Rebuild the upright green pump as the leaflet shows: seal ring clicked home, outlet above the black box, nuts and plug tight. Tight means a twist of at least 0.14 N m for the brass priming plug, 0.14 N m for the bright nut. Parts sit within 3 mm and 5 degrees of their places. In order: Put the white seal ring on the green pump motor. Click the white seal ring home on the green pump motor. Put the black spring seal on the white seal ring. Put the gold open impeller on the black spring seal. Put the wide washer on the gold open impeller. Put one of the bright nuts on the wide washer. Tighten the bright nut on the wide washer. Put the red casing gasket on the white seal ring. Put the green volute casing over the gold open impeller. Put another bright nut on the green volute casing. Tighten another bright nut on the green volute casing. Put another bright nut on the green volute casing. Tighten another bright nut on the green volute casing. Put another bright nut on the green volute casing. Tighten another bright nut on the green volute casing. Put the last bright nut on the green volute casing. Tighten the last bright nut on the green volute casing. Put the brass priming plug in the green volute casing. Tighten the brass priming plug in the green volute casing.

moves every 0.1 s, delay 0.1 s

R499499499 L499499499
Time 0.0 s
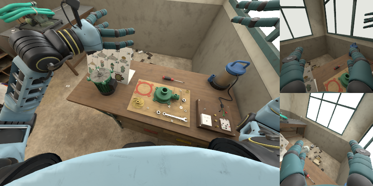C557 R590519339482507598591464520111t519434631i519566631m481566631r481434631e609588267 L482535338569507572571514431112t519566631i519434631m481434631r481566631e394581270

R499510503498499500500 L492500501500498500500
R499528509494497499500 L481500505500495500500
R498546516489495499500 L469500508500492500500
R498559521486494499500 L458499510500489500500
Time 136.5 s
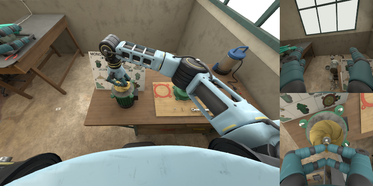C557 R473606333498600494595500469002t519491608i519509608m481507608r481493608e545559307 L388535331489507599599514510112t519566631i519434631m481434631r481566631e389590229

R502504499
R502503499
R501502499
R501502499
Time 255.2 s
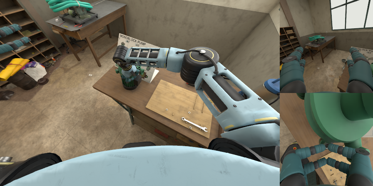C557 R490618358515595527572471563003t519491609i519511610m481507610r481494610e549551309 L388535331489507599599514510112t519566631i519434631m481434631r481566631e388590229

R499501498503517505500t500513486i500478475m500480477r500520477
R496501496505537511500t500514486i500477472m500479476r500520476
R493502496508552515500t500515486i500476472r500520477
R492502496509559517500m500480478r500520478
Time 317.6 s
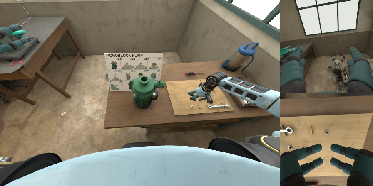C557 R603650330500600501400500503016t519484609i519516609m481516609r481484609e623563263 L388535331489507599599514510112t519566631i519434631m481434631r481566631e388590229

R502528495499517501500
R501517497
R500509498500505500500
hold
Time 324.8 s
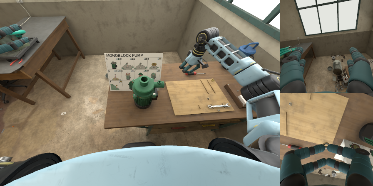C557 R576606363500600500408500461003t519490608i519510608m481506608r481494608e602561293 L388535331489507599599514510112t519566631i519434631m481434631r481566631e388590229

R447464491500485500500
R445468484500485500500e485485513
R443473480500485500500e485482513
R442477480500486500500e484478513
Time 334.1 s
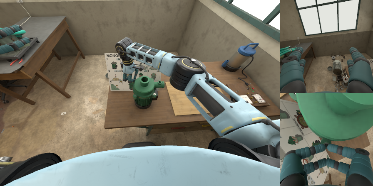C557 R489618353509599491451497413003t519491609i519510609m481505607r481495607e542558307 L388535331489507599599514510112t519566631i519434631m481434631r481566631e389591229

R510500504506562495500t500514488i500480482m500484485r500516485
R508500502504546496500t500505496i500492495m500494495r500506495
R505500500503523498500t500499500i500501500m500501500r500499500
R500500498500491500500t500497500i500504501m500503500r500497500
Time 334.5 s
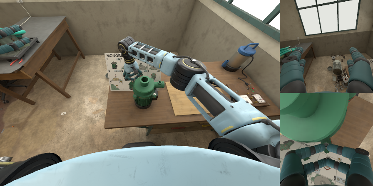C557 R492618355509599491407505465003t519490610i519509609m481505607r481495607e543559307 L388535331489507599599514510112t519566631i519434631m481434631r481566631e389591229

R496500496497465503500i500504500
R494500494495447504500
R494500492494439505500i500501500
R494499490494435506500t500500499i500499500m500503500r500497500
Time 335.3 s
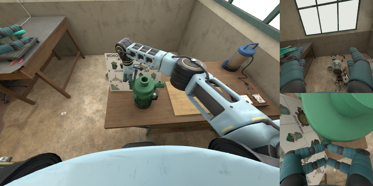C557 R489618351509599492475494403003t519491610i519510610m481507609r481493609e543558307 L388535331489507599599514510112t519566631i519434631m481434631r481566631e389591229

R501501498500499500500t500502497i500495496m500497496r500503496
R502501501502518499500t500505497i500492495m500495496r500506496
R503501505504539497500m500494496r500506496
R505500507505555496500
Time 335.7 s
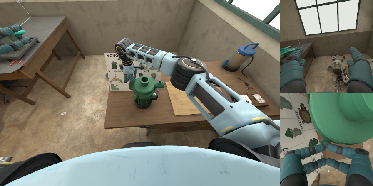C557 R489618351509599492476494403003t519491609i519510609m481506608r481494608e543558307 L388535331489507599599514510112t519566631i519434631m481434631r481566631e389591229

R507501507506562495500t500506496i500491494m500493496r500506495
R508501506506565495500e500506498
R509500505506563495500t500505496i500492495m500495496r500506496e502505499
R508500503505547496500t500502499i500498499m500498499r500502499
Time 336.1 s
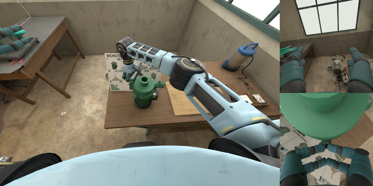C557 R491618354509599492419502441003t519491610i519510609m481506608r481494609e542559307 L388535331489507599599514510112t519566631i519434631m481434631r481566631e389591229

R505500501503525498500t500499500i500502500m500501500r500499500
R500501498499493501500t500497500i500504501m500503500r500497500
R496501496497465503500t500496500m500503500r500497500
R494500493495447504500t500497500i500503500m500503499
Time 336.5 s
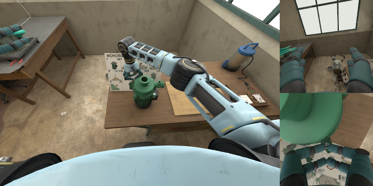C557 R492618355509599492407506464005t519490610i519511609m481507609r481493609e543559307 L388535331489507599599514510112t519566631i519434631m481434631r481566631e389591229

R494499492495439505500i500501500
R495499490494436505500m500502500r500497500
R497499490494438505500t500506500i500494500m500496501r500505500
R498499492496455504500r500505500
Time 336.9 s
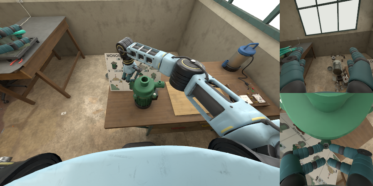C557 R490618353509599492444498417010t519487610i519513610m481510608r481490609e542559307 L388535331489507599599514510112t519566631i519434631m481434631r481566631e389591229

hold
R501500497499489501500t500503497i500496496m500497497r500504497
R501501498500499500500i500495495m500496496
R502501501502518499500t500505497i500493495m500494496r500506496
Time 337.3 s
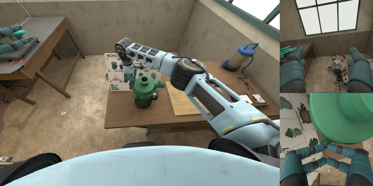C557 R489618351509599492480494402003t519491609i519510610m481507609r481494609e543559307 L388535331489507599599514510112t519566631i519434631m481434631r481566631e389591229

R504500505504539497500t500505497i500492495m500494496r500506496
R505500507505554496500
R507500507506562495500t500506496i500491494m500493495r500506495
R509500506506565495500
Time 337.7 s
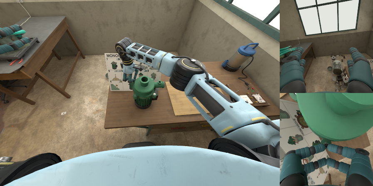C557 R490618353509599492444498417003t519491609i519510609m481506608r481495609e542559307 L388535331489507599599514510112t519566631i519434631m481434631r481566631e389591229

R509500505506562495500t500505497i500493495m500494496r500506496
R508500502505546496500t500502499i500498499m500498499r500502499
R505500500503523498500t500499500i500501500m500501500r500499500
R500500498499492501500t500497500i500504501m500504500r500497500
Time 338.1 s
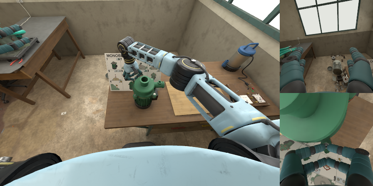C557 R492618355509599492407506465003t519490610i519510609m481506609r481494609e543559307 L388535331489507599599514510112t519566631i519434631m481434631r481566631e389591229

R496501496497465503500r500497500
R494500494495447505500t500497500
R494500492495438505500i500501500
R495499490494435506500
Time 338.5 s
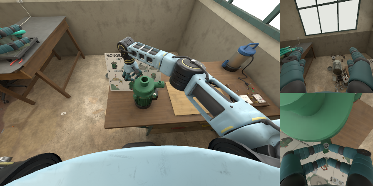C557 R491618354509599492419503442009t519487610i519513610m481510609r481492609e542559307 L388535331489507599599514510112t519566631i519434631m481434631r481566631e389591229

R496499490494438505500t500505500i500494500m500495501r500505500
R498499492496455504500
Rt500506500r500504500
R501500497499489501500t500502498i500496497m500497497r500503497
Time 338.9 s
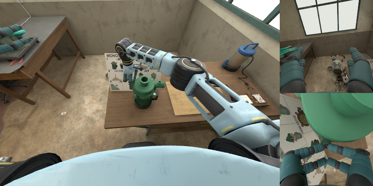C557 R489618351509599492475494403003t519490610i519510610m481507610r481494610e543558307 L388535331489507599599514510112t519566631i519434631m481434631r481566631e389591229

R501501499500499500500t500502497i500496496m500497496r500504496
R502501502502519499500t500505497i500493495m500494495r500507495
R503500505504536498500t500505497i500492495
R503500504503534498500m500493495r500507495
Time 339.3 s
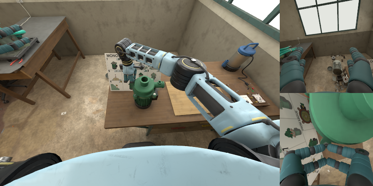C557 R489618352509599492471495404003t519490609i519510609m481507609r481495609e543558307 L388535331489507599599514510112t519566631i519434631m481434631r481566631e389591229

R503500502502523498500
Rt500506496i500491494m500492495r500508495
Rt500507496i500490493m500491494r500508494
hold
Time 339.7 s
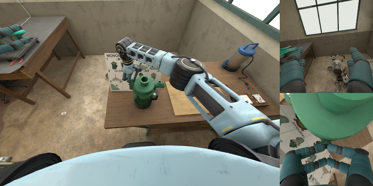C557 R489618353509599492448498415003t519490609i519510609m481506609r481495609e542558307 L388535331489507599599514510112t519566631i519434631m481434631r481566631e389591229

Rt500507495i500489492m500490493r500509493
R502500499501503500500
R503500501502520499500t500508494i500488491m500489492r500510492
R506500503504539497500i500487490m500489491r500511491
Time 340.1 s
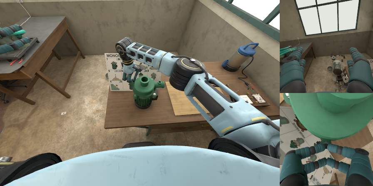C557 R489618353509599492447498415003t519490610i519510610m481506609r481495609e542558307 L388535331489507599599514510112t519566631i519434631m481434631r481566631e389591229

R508500505505554496500
R509500504505558495500t500507495i500489493m500491493r500509493
R508500502504544497500t500503498i500496498m500497498r500503498
R505500500503523498500t500499500i500501500m500501500r500499500
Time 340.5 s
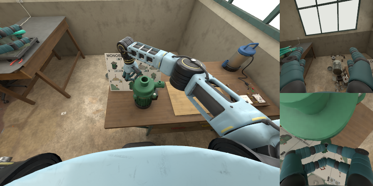C557 R491618354509599491410505456002t519490610i519509609m481506609r481495609e543558307 L388535331489507599599514510112t519566631i519434631m481434631r481566631e389591229

R500500498500492501500t500497500i500504500m500503500r500497500
R496501496497465503500t500496500m500503500r500497500
R494500494495447505500i500504501
R494500492494438505500i500501501
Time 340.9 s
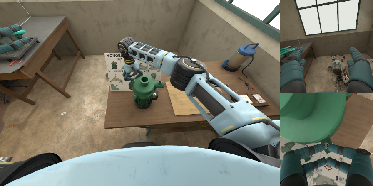C557 R491618354509599492411504455007t519488610i519512609m481509609r481493609e543558307 L388535331489507599599514510112t519566631i519434631m481434631r481566631e389591229

R495499490494435505500t500501500i500499500m500503500r500496500
R496499490495438505500t500506499i500495500m500495500r500504500
R498499492496455504500i500494500
Rt500506500i500499500
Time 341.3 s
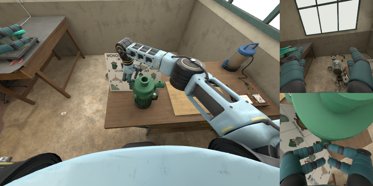C557 R489618352509599492459496409007t519488610i519512610m481510609r481491609e542558307 L388535331489507599599514510112t519566631i519434631m481434631r481566631e389591229

R501500497499489501500t500502498i500496497m500497497r500503497
R501501498500499500500t500502497i500495496m500497496r500503496
R502501501502518499500t500504497i500492495m500494495r500506495
R504500504504539497500r500507496
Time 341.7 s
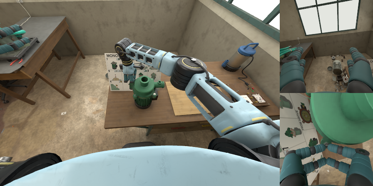C557 R489618351510599492480494402003t519491609i519510609m481506609r481494609e543558307 L388535331489507599599514510112t519566631i519434631m481434631r481566631e389591229

R505500507505554496500t500506497i500491495m500493496r500507496e495504497
R507500507506562495500m500493495r500507495
R509500506506565495500
R510500505506563495500t500505497i500492496m500494496r500506496
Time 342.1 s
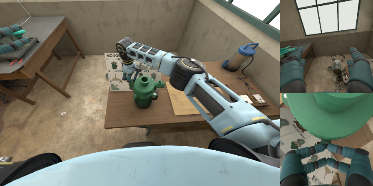C557 R490618353509599492437499422003t519490610i519510609m481506609r481495609e542559307 L388535331489507599599514510112t519566631i519434631m481434631r481566631e389591229

R508500502504546496500t500502499i500498499m500498499r500502499
R505500500502523498500t500499499i500502500m500501500r500499500
R500501498500492501500t500497499i500504500m500503500r500497500
R496501496497465503500i500504500m500503499r500497499
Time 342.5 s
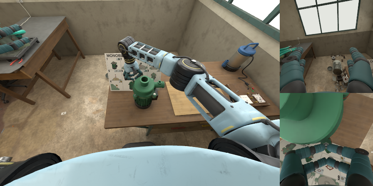C557 R492618355509599491406506466003t519490610i519509609m481507609r481494609e543559307 L388535331489507599599514510112t519566631i519434631m481434631r481566631e389591229

R494500494496447505500t500498500
R494499492495439505500i500501500
R495499490494436505500m500503500r500497500
R497499490494438505500t500505500i500495500m500496501r500504501
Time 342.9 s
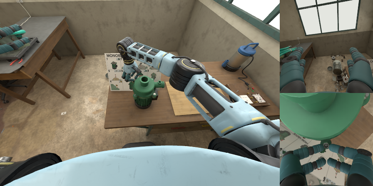C557 R490618353509599492430501429009t519487609i519513609m481509608r481491608e542559307 L388535331489507599599514510112t519566631i519434631m481434631r481566631e389591229

R498499492496454504500
Rt500505500i500495500
Rt500503498i500496497m500496497r500504497
R501501498500500500500t500503497i500495496r500504496
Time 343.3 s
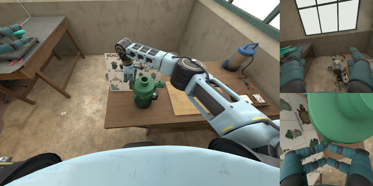C557 R489618351509599492478494403003t519491610i519510610m481507610r481494610e543559307 L388535331489507599599514510112t519566631i519434631m481434631r481566631e389591229

R502501501502519499500t500505497i500493495m500494495r500506495
R504501504503539497500
R505500507505554496500t500505497i500492495m500494496r500506496
R507500507506562495500
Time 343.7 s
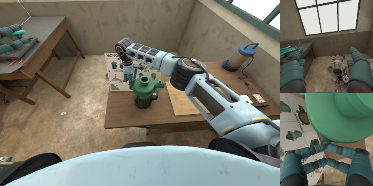C557 R489618352509599492465496406003t519491609i519510609m481506608r481495608e543559307 L388535331489507599599514510112t519566631i519434631m481434631r481566631e389591229

R509500506506565495500t500506496i500491494m500493495r500507495
R510500505506563495500t500505497i500493495m500494496r500506496
R508500502504547496500t500502499i500498499m500498499r500502499
R505500500503524498500t500499500i500501500m500501500r500499500
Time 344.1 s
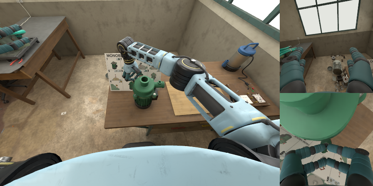C557 R491618354509599491414503449003t519490610i519510609m481506608r481495608e542559307 L388535331489507599599514510112t519566631i519434631m481434631r481566631e389591229

R500500498500492501500t500497500i500504501m500503500r500497500
R496501496497465503500i500504500m500503499r500497499
R494500494495447504500t500497500
R494500492495439505500i500501500m500501500r500499500
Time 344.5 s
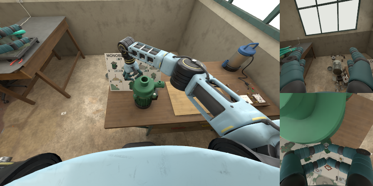C557 R491618354509599492414504448008t519488610i519513609m481509608r481492608e542559307 L388535331489507599599514510112t519566631i519434631m481434631r481566631e389591229

R494499490494436506500i500499500
R496499490494438505500t500505500i500495500m500496501r500504501
R498499492496455504500
R500499495498474502500t500505500i500495500m500495501
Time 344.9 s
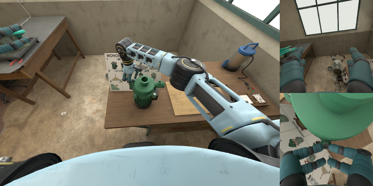C557 R489618352509599492466495406005t519489610i519511609m481508609r481493609e543558307 L388535331489507599599514510112t519566631i519434631m481434631r481566631e389591229

Rt500502497i500496497m500497497r500503497
R501501498500499500500m500497496r500503496
R502501502502518499500t500504497i500493495m500495495r500506495
R504500505504539497500t500505498m500494496r500506496
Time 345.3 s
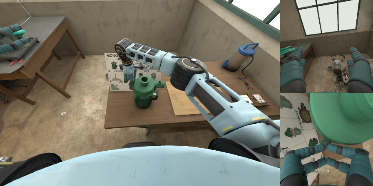C557 R489618351510599492479494402003t519490608i519509609m481506608r481494608e543558307 L388535331489507599599514510112t519566631i519434631m481434631r481566631e389591229

R506500507505554496500
R508500507506562495500t500506497i500492495m500493496r500507496
R509500506506564495500
R510500504506562495500t500505497i500493495m500494496r500506496
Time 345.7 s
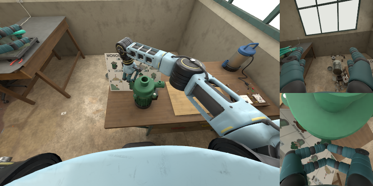C557 R490618353509599492437500423003t519490609i519510609m481506608r481495608e542558307 L388535331489507599599514510112t519566631i519434631m481434631r481566631e389591229

R508500502505546497500t500502499i500498499m500498499r500502499
R505500500503527498500t500499500i500501500m500501500r500499500
R503500499t500497500i500504501m500503500r500496500
Ri500504500m500503499r500497499
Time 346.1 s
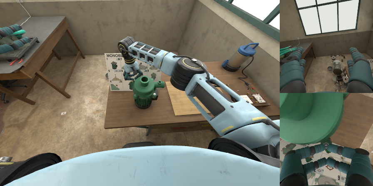C557 R492618355509599492406506467003t519490610i519510609m481507609r481494609e543558307 L388535331489507599599514510112t519566631i519434631m481434631r481566631e389591229

hold
Ri500501500m500502500r500498500
Ri500499500m500503500r500497500
Rt500501499
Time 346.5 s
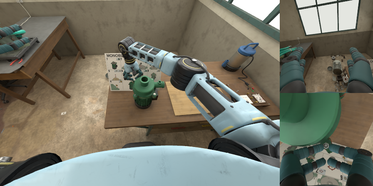C557 R492618355509599492405507471009t519487610i519513609m481510609r481490609e543558307 L388535331489507599599514510112t519566631i519434631m481434631r481566631e389591229

R501499499500496501500
R498499497498480502500
R496500496496461503500
R494500493495446504500
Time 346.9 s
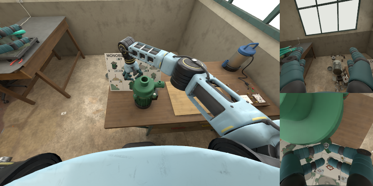C557 R491618354509599492411504455007t519488609i519512609m481512608r481489609e543558307 L388535331489507599599514510112t519566631i519434631m481434631r481566631e389591229

R494500492495438505500
R494499490494435506500
R496499490494438505500i500495500m500496500r500504500
R498499492496455504500
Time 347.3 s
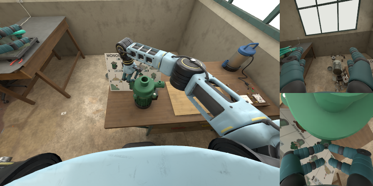C557 R489618352509599492459496409006t519488609i519511609m481511608r481489609e542558307 L388535331489507599599514510112t519566631i519434631m481434631r481566631e389591229

Ri500498500m500496500r500504500
R502500497499489501500i500501500m500496500r500504500
R502500499500499500500i500502500m500496501r500504501
R503500502502518499500t500506496i500490493m500492494r500508494
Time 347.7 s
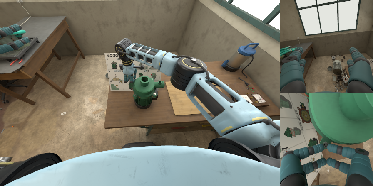C557 R489618351509599492480494402005t519488609i519510609m481507609r481493609e543558307 L388535331489507599599514510112t519566631i519434631m481434631r481566631e389591229

R504500505504539497500t500513490i500481484m500484484r500516484
R505500507505554496500t500516485i500476474m500479474r500521474e494505497
R508500508505562495500m500480477r500520477e495504497
R509499507506564495500
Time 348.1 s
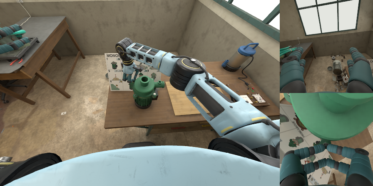C557 R490618353509599492437499423003t519490608i519509608m481505606r481496607e542559307 L388535331489507599599514510112t519566631i519434631m481434631r481566631e389591229

R510499505506562495500t500513489i500480482m500484485r500516485
R509499503505546496500t500505497i500492495m500494496r500506496
R506499501502523498500t500499500i500501500m500501500r500499500
R501500498499491501500t500498499i500503500m500502499r500498499
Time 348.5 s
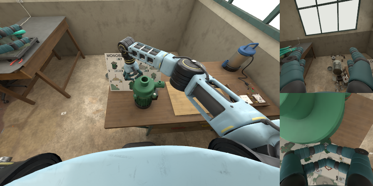C557 R492618355509599492406506467003t519489609i519509608m481506607r481495608e543559307 L388535331489507599599514510112t519566631i519434631m481434631r481566631e389591229

R497500496497465503500m500501499r500499499
R494500493495447504500t500500499
R493500492495439505500t500501500
R494499490494435505500m500503500r500497500
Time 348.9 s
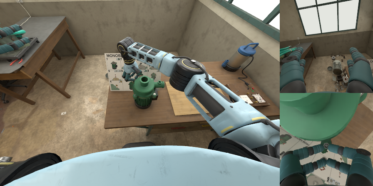C557 R490619353509599492430500429006t519488608i519511608m481507607r481493607e542559306 L388535331489507599599514510112t519566631i519434631m481434631r481566631e389591229

R496499490495438505500t500504502i500496501m500497502r500503502
R498499492496455504500t500504501m500497502r500503502
Rt500504501i500495501
R501500497499489501500t500503497i500495496m500497497r500503497
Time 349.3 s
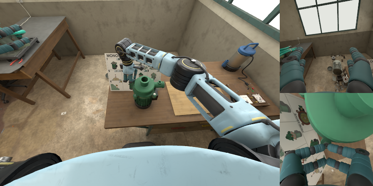C557 R489618351509599492477494403003t519491610i519510610m481507610r481494610e543559307 L388535331489507599599514510112t519566631i519434631m481434631r481566631e389591229

R502501498500499500500t500509491i500485486m500487487r500513487
R502501501502518499500t500514485i500479476m500481478r500520477
R504501505504539497500t500516484i500477473m500480477r500520476
R506500507505554496500t500517484r500520478
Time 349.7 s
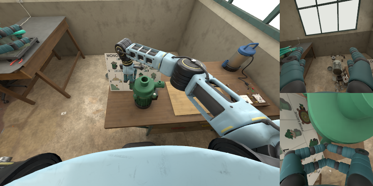C557 R489618352509599492471495404002t519490609i519509609m481505606r481496607e543559307 L388535331489507599599514510112t519566631i519434631m481434631r481566631e389591229

R508500507506562495500
R509500506506564495500
R510500505506562495500t500514488i500481481m500484485r500516484
R508500502505546496500t500505497i500492495m500494496r500506496
